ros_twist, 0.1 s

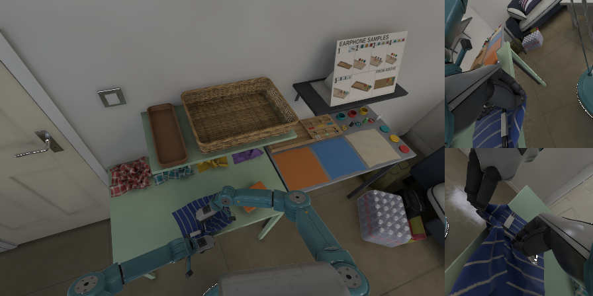R 474 26 24, 0 0 -100, 3 100 0, 0, tips 14 48 121, 21 53 125, 3 48 124. L 351 52 32, 1 -3 -100, -22 98 -3, 0, tips 14 -43 123, 20 -56 125, 3 -52 124. Base. Camera 156 110 1095, 53 -23 -81, -32 -95 6

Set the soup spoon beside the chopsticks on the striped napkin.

right_twist: {linear: {x: 0.040, y: 0.001, z: -0.001}, angular: {x: 0.00, y: 0.00, z: 0.00}}
right_gripper: {position: 0.000}
right_thumb: {thumb_x: 0.000, thumb_y: 0.000, thumb_z: 0.000}
right_index: {index_x: 0.000, index_y: 0.000, index_z: 0.000}
right_middle: {middle_x: 0.000, middle_y: 0.000, middle_z: 0.000}
left_twist: {linear: {x: 0.000, y: 0.000, z: 0.000}, angular: {x: 0.00, y: 0.00, z: 0.00}}
left_gripper: {position: 0.000}
left_thumb: {thumb_x: 0.000, thumb_y: 0.000, thumb_z: 0.000}
left_index: {index_x: 0.000, index_y: 0.000, index_z: 0.000}
left_middle: {middle_x: 0.000, middle_y: 0.000, middle_z: 0.000}
cmd_vel: {linear: {x: 0.000, y: 0.000}, angular: {z: 0.00}}
